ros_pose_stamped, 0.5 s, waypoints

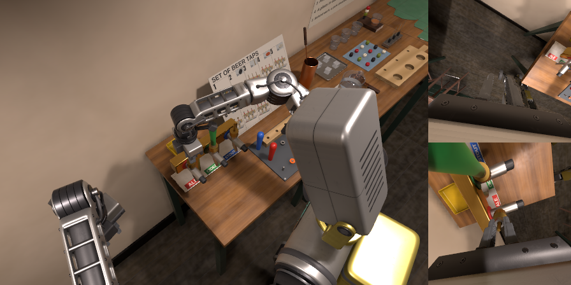R 507 -29 211, 0 -1 -100, -93 36 0, 17. L 460 315 353, 0 0 -100, 0 -100 0, 26. Base. Camera 119 333 1052, 35 -45 -82, -81 -59 -3
right_pose: {position: {x: 0.5067, y: -0.0289, z: 0.2108}, orientation: {x: 0.564, y: -0.825, z: 0.003, w: 0.000}}
right_gripper: {position: 0.0174}
left_pose: {position: {x: 0.4599, y: 0.3150, z: 0.3532}, orientation: {x: 1.000, y: 0.000, z: 0.001, w: 0.001}}
left_gripper: {position: 0.0262}
base: {forward: 0.0000, left: 0.0000, turn_left: 0.000}

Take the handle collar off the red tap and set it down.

right_pose: {position: {x: 0.4798, y: -0.0525, z: 0.2730}, orientation: {x: 0.515, y: -0.857, z: 0.003, w: -0.002}}
right_gripper: {position: 0.0000}
left_pose: {position: {x: 0.4597, y: 0.3153, z: 0.3534}, orientation: {x: 1.000, y: 0.000, z: 0.001, w: 0.001}}
